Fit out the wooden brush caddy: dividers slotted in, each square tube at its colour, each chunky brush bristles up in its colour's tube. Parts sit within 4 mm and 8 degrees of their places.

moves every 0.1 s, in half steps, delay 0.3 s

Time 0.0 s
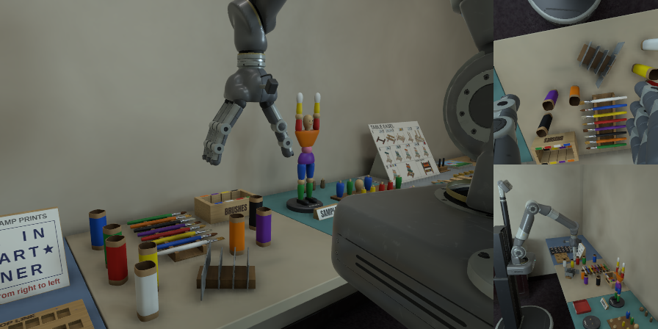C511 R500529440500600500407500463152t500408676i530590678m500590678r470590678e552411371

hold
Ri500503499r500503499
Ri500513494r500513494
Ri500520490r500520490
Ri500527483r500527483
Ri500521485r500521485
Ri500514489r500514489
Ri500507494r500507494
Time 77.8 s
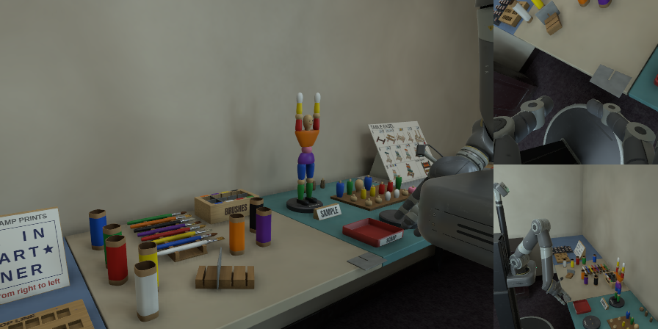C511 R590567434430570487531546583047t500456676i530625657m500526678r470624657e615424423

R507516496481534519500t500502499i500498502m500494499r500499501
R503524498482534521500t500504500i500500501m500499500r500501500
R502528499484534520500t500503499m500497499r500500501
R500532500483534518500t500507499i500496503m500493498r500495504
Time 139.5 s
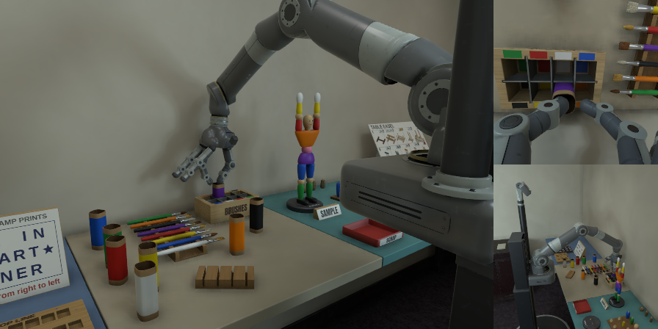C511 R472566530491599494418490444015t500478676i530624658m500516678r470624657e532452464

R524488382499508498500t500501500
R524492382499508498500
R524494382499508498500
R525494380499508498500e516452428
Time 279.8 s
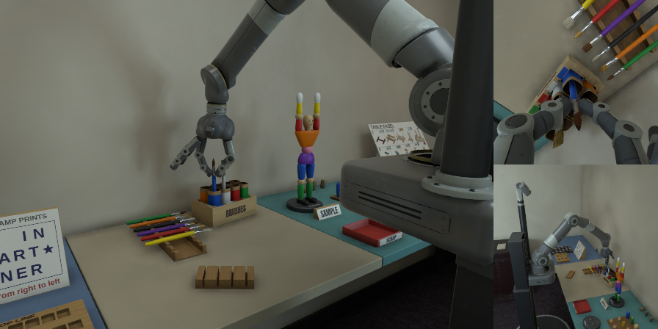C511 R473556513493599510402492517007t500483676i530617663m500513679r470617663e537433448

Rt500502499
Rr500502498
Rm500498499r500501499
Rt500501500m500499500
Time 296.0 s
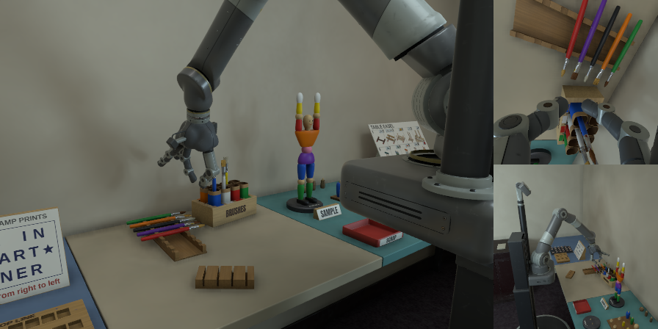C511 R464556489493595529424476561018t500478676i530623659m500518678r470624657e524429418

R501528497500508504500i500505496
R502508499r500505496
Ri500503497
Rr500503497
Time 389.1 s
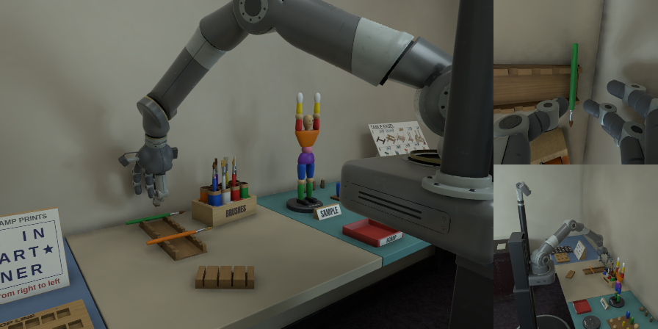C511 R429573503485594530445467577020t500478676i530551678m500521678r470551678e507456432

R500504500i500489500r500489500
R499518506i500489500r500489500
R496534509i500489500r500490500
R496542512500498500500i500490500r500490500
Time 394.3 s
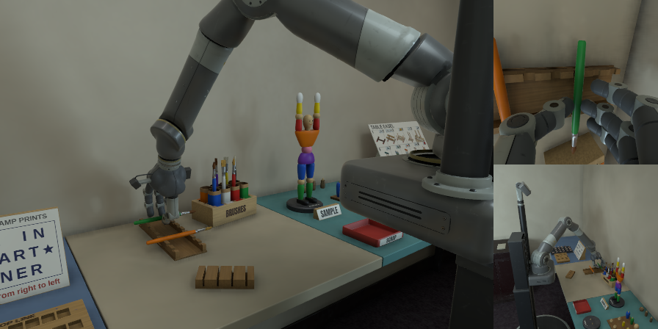C511 R440584489481591536448460575008t500486676i530529678m500517677r470529678e506451421

hold
R502508499500498500500
R502516496500496500500
R503520498
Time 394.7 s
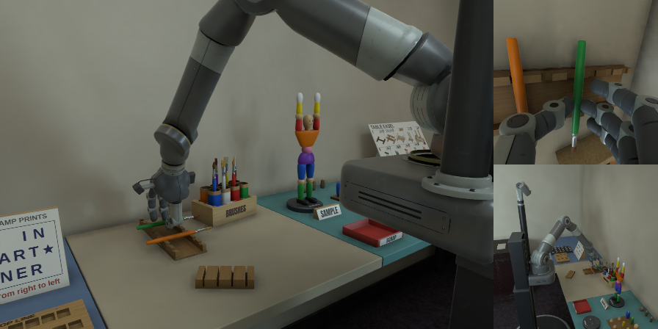C511 R443586486481591536449459576008t500486676i530529678m500517677r470528678e506450417

R502518499
hold
R500502500
hold
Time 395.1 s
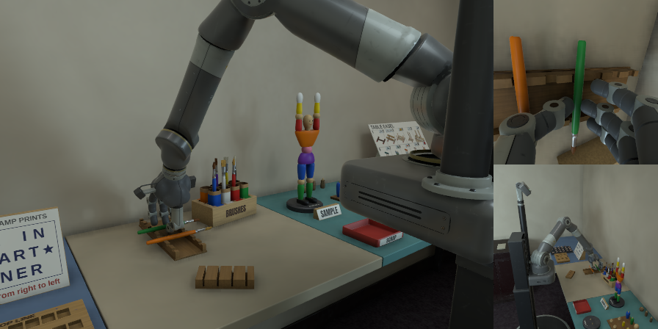C511 R443590485481591536447459575008t500486676i530529678m500517677r470528678e505451418

hold
Rt500498499m500502499
hold
Rt500498499
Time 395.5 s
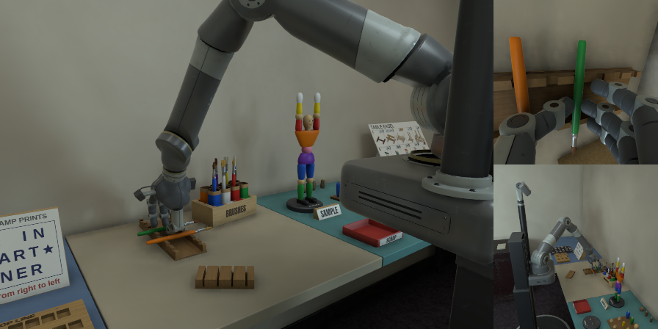C511 R443590485481591536447459575008t500486675i530529678m500517677r470528678e504452418

Rt500497499m500503500
Rt500496501
Rt500496501m500501501
hold
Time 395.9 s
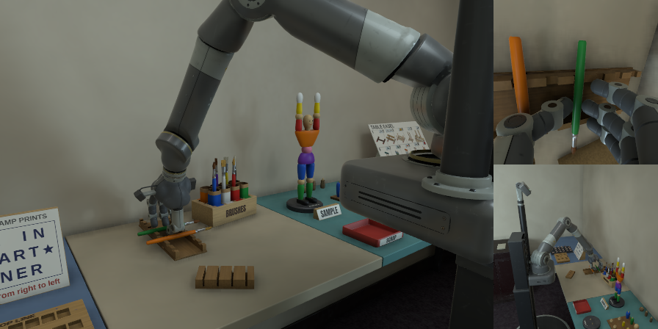C511 R443590485481591536447459575011t500484675i530529678m500519676r470528678e504452418

Rt500496502
Rt500495502
Rt500494502
Rt500494502
Rt500494502
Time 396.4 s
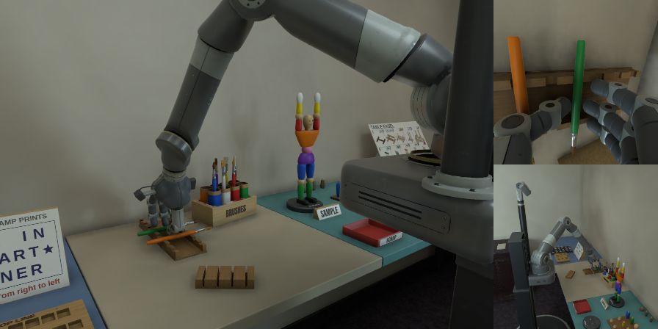C511 R443590485481591536447459575016t500481675i530529678m500521677r470528678e504452418

hold
R502502499t500499500i500522504m500500501r500523505
R502494496t500502499i500595479m500498500r500595480
R505480492t500505498i500586482m500494498r500586481
R509460487t500499500i500562474m500499500r500562473
R516446480i500516489
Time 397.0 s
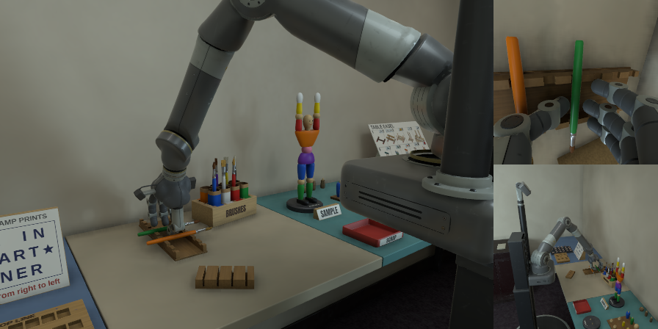C511 R443590485481591536447459575018t500479676i530534680m500521677r470533680e505452418

R534452478498500497500i500507494
R555468479495502492500m500501501
R569486482491504489500i500505496
R572494482491502489500i500502498
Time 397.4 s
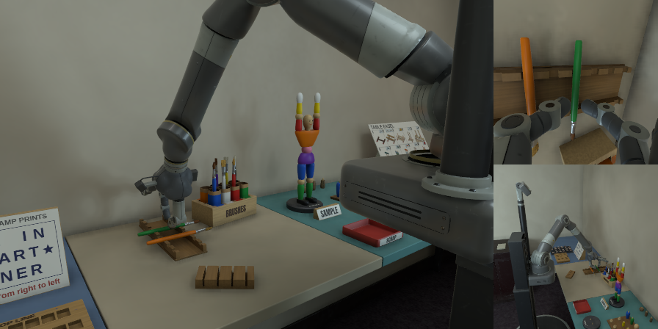C511 R445582482480591536447459575015t500480675i530620661m500518677r470622659e508445415

R562498486492502491500i500501499
R546498490495502492500
R526500495497502495500
R509500499
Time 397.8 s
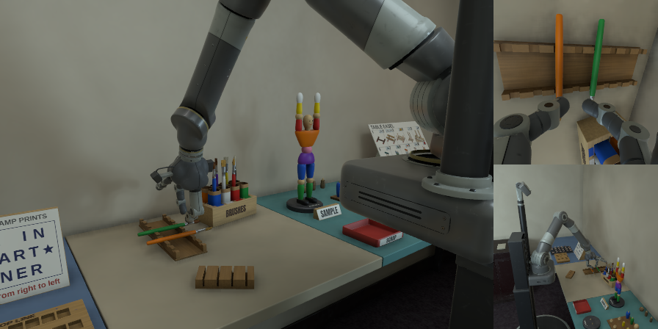C511 R457578478486594532446466577017t500479676i530624658m500519678r470625657e515436415

hold
hold
R499518506
R498536511
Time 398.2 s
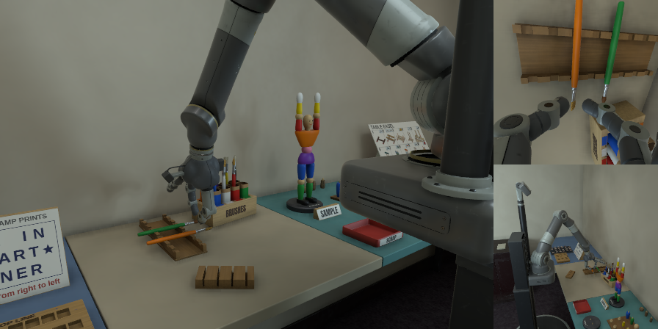C511 R466578476490595529446470579017t500479676i530625657m500519678r470625657e518434415

R496546512
R496544512
R498538511
R496528509
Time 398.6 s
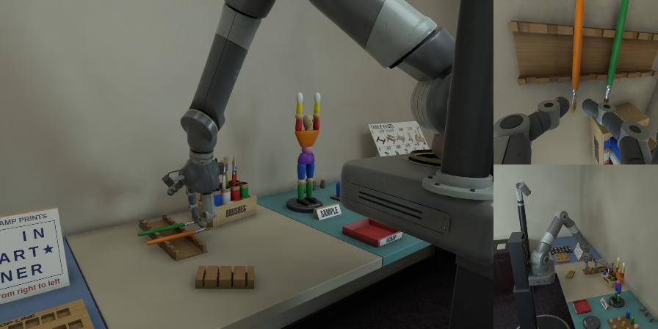C511 R466582478491595529446471579017t500479676i530625657m500519678r470625657e515437417

R498514504
hold
hold
hold
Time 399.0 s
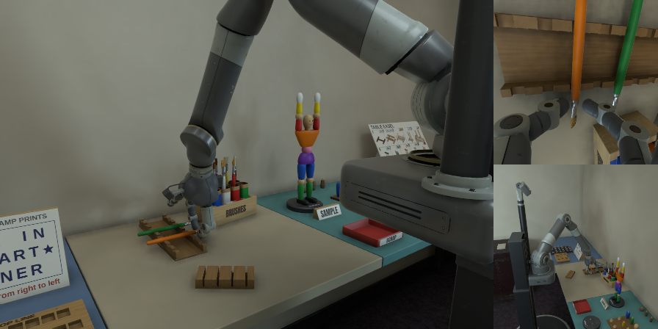C511 R465590480491595529446471579017t500479676i530625657m500519678r470625657e511443420

Rt500503500m500496500
Rt500504500m500495500
Rt500504500m500495500
Rt500504500m500495500
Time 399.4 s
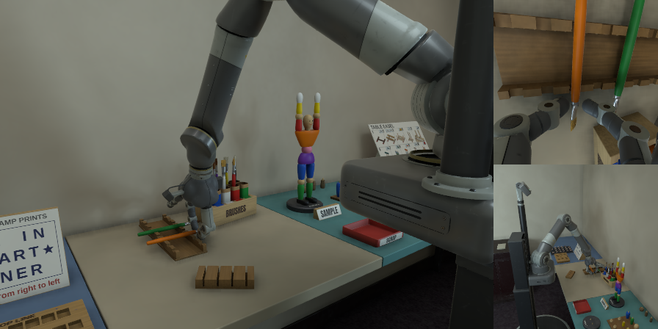C511 R465591480491595529446471579017t500479676i530625657m500519678r470625657e511443420

Rt500504500m500495500
Rt500501500i500499501m500497499r500499501
Ri500497502r500496503
Ri500497503r500495504
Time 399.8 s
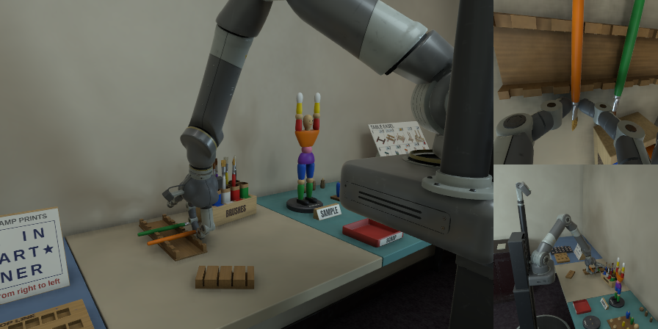C511 R465590480490595529446471579009t500482676i530625657m500514679r470625657e511443420

R500498500t500501499i500496503r500495504
R498484501496500500500i500496503m500498499
R497468499491500501500i500498501r500498502
R494454499488498500500
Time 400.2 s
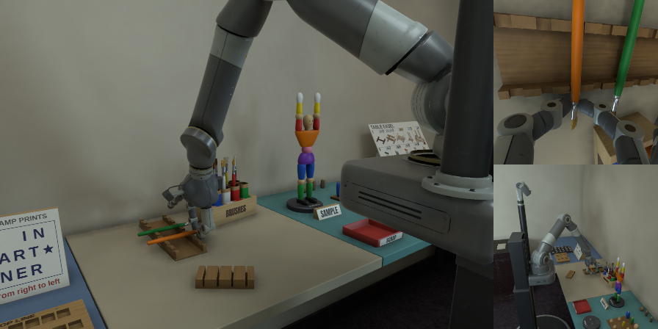C511 R465590480490595529446471579009t500482676i530623659m500514678r470621660e511443420

R491444496486498500500
R486438493482498502500
R480438491482498502500
R475442487481498500500
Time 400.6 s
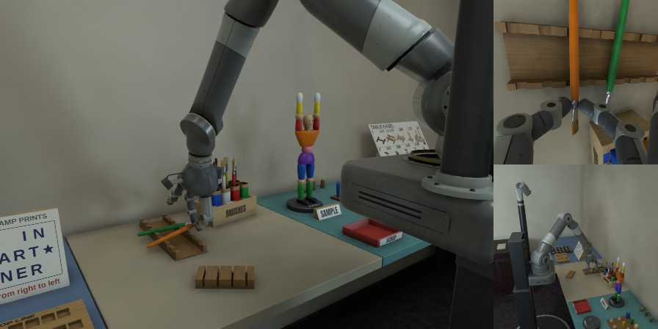C511 R464583480490597523445476580009t500482676i530615665m500514678r470619662e516439424

R469446482481498500500
R470454483484500501500
R478464488487500501500
R487482491
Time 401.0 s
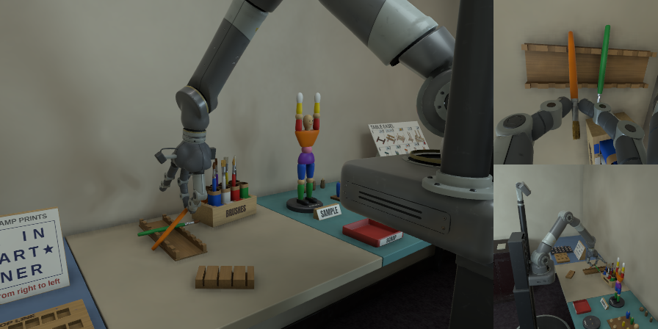C511 R459569477489599509444486582009t500482676i530615665m500514678r470618662e525432430

hold
hold
hold
hold
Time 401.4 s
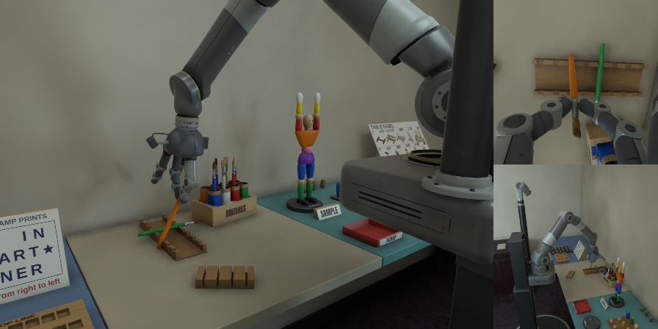C511 R455563474488599502444492582009t500482676i530615665m500514678r470618662e527431432

hold
Rt500503499i500505496m500497499r500497502
R499498498501500497500i500504497r500496503
R489492490506500491500i500503498m500496498r500495504
R476488482513500482500t500503499i500501499r500495503
R463484472519500474500
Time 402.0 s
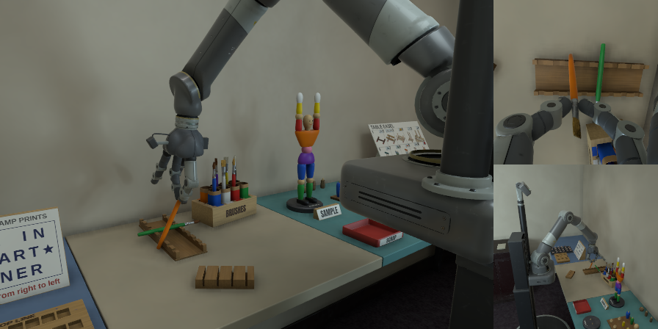C511 R455563474488599502444492582008t500482676i530615665m500514678r470618663e527431432

R456480469526500469500m500496499r500497502
R455474467526500467500i500497502
R458466468524498470500
R474458486518488479500i500496503
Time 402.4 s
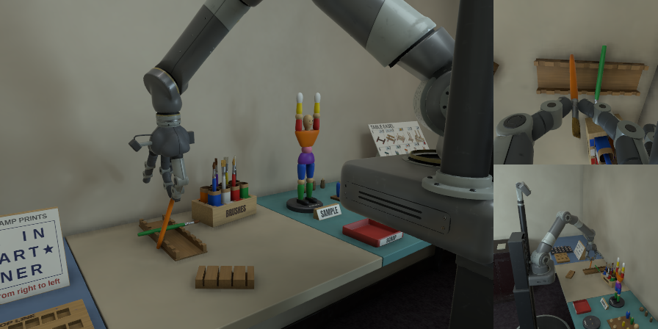C511 R449560470503599512443492582008t500482676i530617664m500513678r470611667e520435424

R495452508511476488500
R516454532506460494500
R524462549503444498500
R526468552502436499500
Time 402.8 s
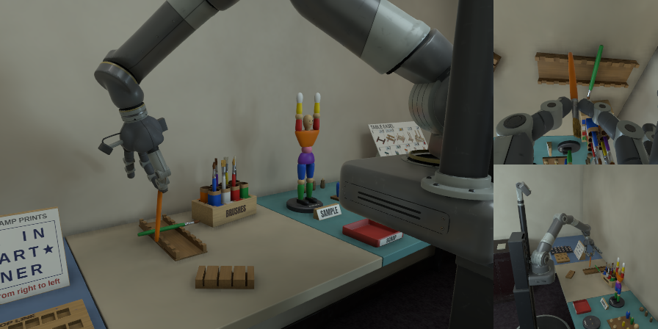C511 R442554465520594527438491578008t500482676i530614666m500513678r470610668e510443412

R527470549502434499500
R526472548503434501500
R525476546503434501500
R524478544504434500500
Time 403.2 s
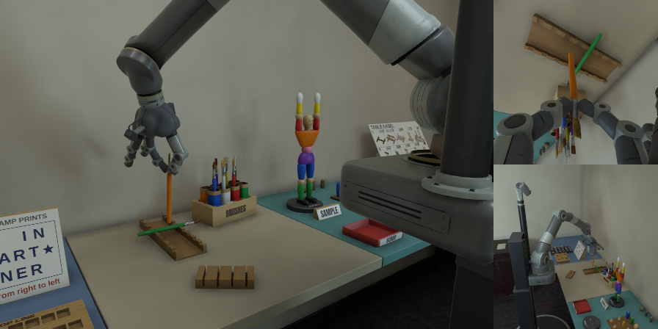C511 R447544476507593536410491542008t500482676i530612667m500513678r470610668e519433414

R524478544503436501500
R523480543503438501500
R523482543503442501500
R519484538501446502500
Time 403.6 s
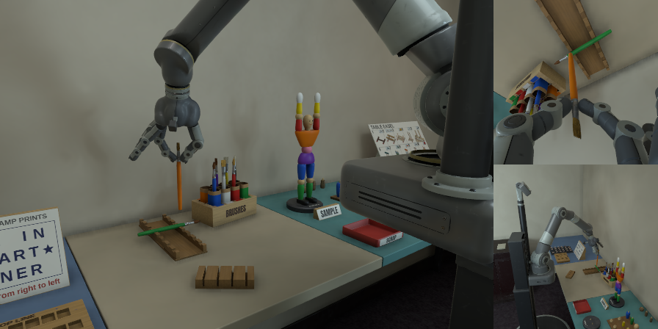C511 R452539486488592538401490491008t500482676i530612667m500513678r470610668e532423420

R517484534501450502500
R517486534500454500500
R515486535500454500500
R517488537499454503500
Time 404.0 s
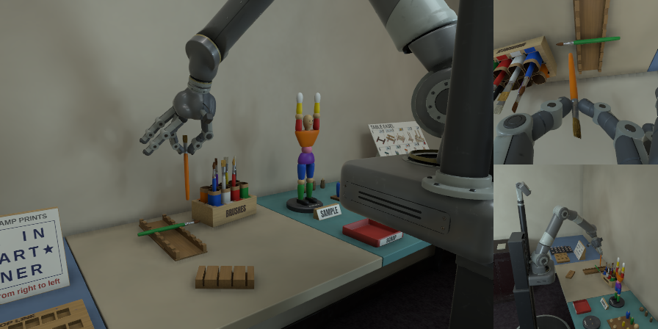C511 R456535494473591532412490454008t500482676i530612667m500513678r470610668e545418429

R518488536499454503500
R519486540499450503500
R518484543499448503500
R523486551499446503500
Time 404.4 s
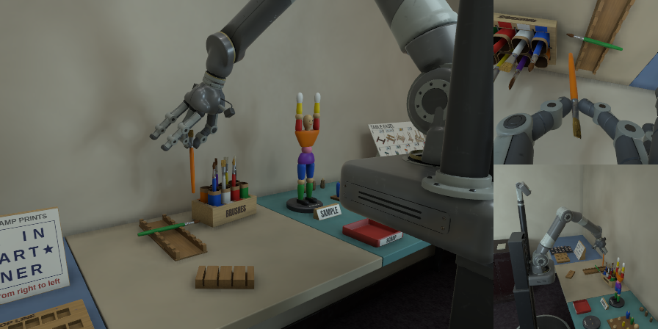C511 R460532502462591520437491423008t500482676i530612667m500513678r470610668e556418441

R526486559499440503500
R524490556499446503500
R519500545499460503500
R510506527499476503500
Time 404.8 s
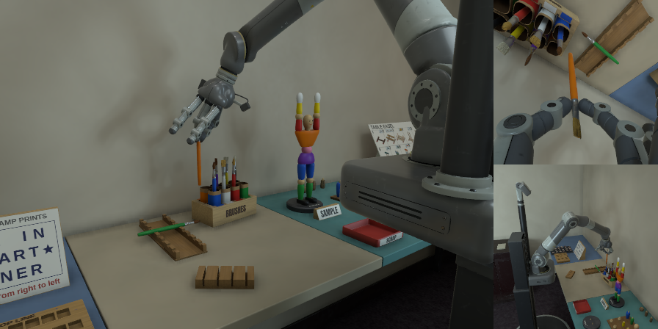C511 R464528512456590503474491404008t500482676i530612667m500513678r470610668e567424456

R505504511500490500500
hold
R499500498
hold
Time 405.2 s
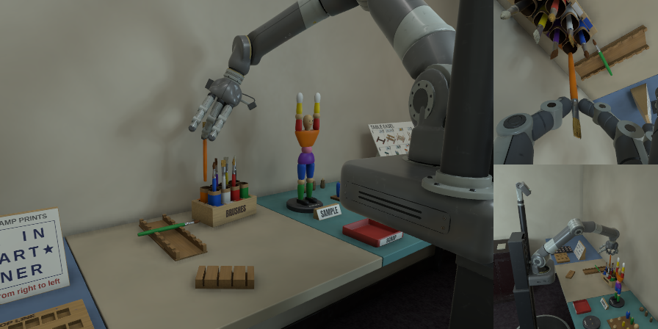C511 R468528520455589491500490401008t500482676i530612667m500513678r470610668e572434469

hold
R500480500
R500462500e496484483
R500452500
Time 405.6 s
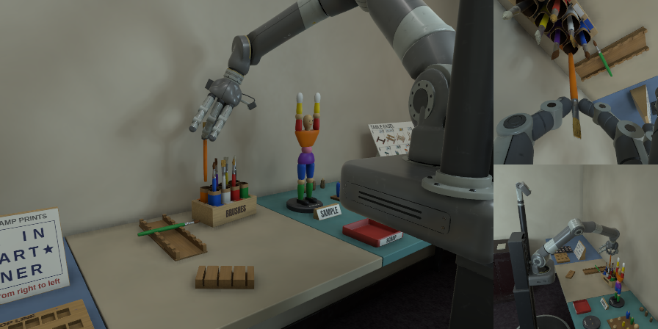C511 R468528520456589491501490401008t500482676i530612667m500513678r470610668e572434469

R499450498499502498500
R500450500
R500450500499500498500
R500456500501500497500
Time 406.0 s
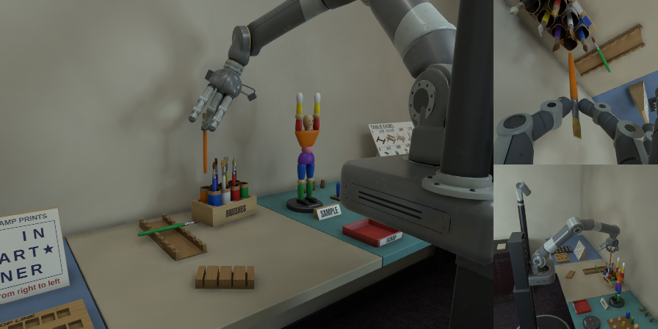C511 R468520520456589491500490400008t500482676i530612667m500513678r470610668e571432467

R500470500500500496500
R498498501498500489500
R497524502499500484500
R494526499500498481500
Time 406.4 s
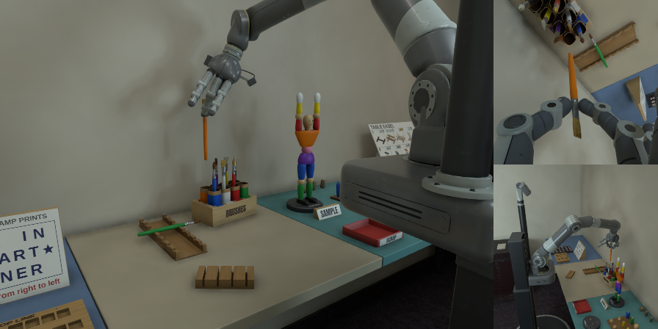C511 R468510520457590491499490401008t500482676i530612667m500513678r470610668e571429463

R496512498499498479500
R497504499500500478500
R496506500501500480500
R497506499500500486500
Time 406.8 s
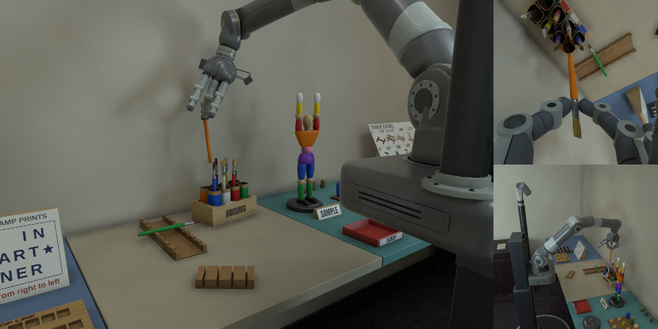C511 R467513520469595490499489401008t500482676i530612667m500513678r470610668e565432464

R500506500
R503506501500500504500
R503506501500500512500
R502502499499500510500
